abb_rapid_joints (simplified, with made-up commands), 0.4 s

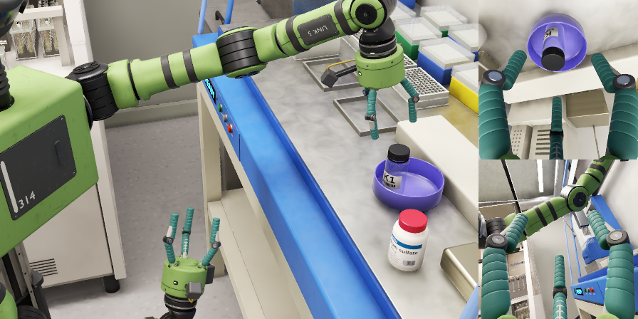R joints 18 -6 -52 62 -12 83 -129, 339 148 22, -8 49 87, 98 19 -1, 76. L joints 103 39 -65 44 -114 108 -127, 604 418 163, 20 8 -98, -78 61 -11, 82. Torso joints 880. Camera 848 -537 742, -42 71 -57, 86 50 -1
T_ROB_R: MoveAbsJ [18.0,-5.6,-51.7,62.1,-12.0,82.7,-128.6], v10, fine, tool0;
T_ROB_R: g_MoveTo 76.4;
T_ROB_L: MoveAbsJ [102.8,39.0,-64.6,44.1,-113.6,108.5,-127.2], v10, fine, tool0;
T_ROB_L: g_MoveTo 81.9;
Set_torso [879.9];

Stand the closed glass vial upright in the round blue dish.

T_ROB_R: MoveAbsJ [18.0,-5.5,-51.7,62.5,-11.9,82.4,-128.5], v10, fine, tool0;
T_ROB_L: MoveAbsJ [105.9,49.7,-68.8,67.1,-106.2,108.6,-114.8], v300, fine, tool0;
Set_torso [878.1];
